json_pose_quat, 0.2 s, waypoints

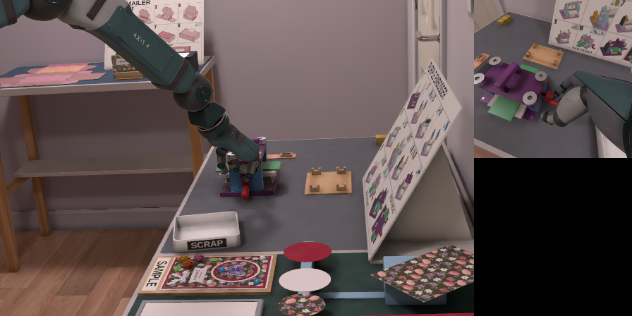R 629 -455 64, 48 29 -83, -1 -94 -34, 19, tips 15 24 124, 14 72 125, 6 44 74. Base. Camera -923 -769 591, 94 19 -30, 17 -98 -8
{"arm": {"position": [0.629, -0.455, 0.064], "rotation": [0.166, -0.955, 0.048, -0.242], "gripper": 0.019, "thumb": [0.015, 0.024, 0.124], "index": [0.014, 0.072, 0.125], "middle": [0.006, 0.044, 0.074]}, "base": [0.000, 0.000, 0.000]}

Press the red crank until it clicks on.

{"arm": {"position": [0.634, -0.456, 0.069], "rotation": [0.162, -0.955, 0.042, -0.247], "gripper": 0.018, "thumb": [0.015, 0.023, 0.124], "index": [0.016, 0.069, 0.125]}}
